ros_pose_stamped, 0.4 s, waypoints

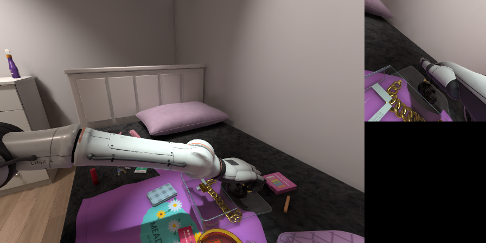R 741 626 13, 14 17 -97, 63 75 22, 0, tips 91 136 113, 33 114 149, 7 120 156, -19 111 150, -45 97 129. Camera 733 102 486, -33 87 -36, 94 34 -2
pose: {position: {x: 0.7410, y: 0.6264, z: 0.0132}, orientation: {x: 0.339, y: 0.934, z: 0.106, w: 0.038}}
gripper: {position: 0.0000}
thumb: {thumb_x: 0.0915, thumb_y: 0.1361, thumb_z: 0.1128}
index: {index_x: 0.0326, index_y: 0.1142, index_z: 0.1488}
middle: {middle_x: 0.0070, middle_y: 0.1195, middle_z: 0.1562}
ring: {ring_x: -0.0187, ring_y: 0.1113, ring_z: 0.1501}
little: {little_x: -0.0451, little_y: 0.0970, little_z: 0.1290}

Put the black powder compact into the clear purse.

pose: {position: {x: 0.7390, y: 0.6259, z: 0.0032}, orientation: {x: 0.340, y: 0.934, z: 0.103, w: 0.030}}
thumb: {thumb_x: 0.0916, thumb_y: 0.1361, thumb_z: 0.1128}
index: {index_x: 0.0324, index_y: 0.1147, index_z: 0.1490}
middle: {middle_x: 0.0065, middle_y: 0.1199, middle_z: 0.1581}
ring: {ring_x: -0.0189, ring_y: 0.1108, ring_z: 0.1500}
little: {little_x: -0.0451, little_y: 0.0969, little_z: 0.1290}
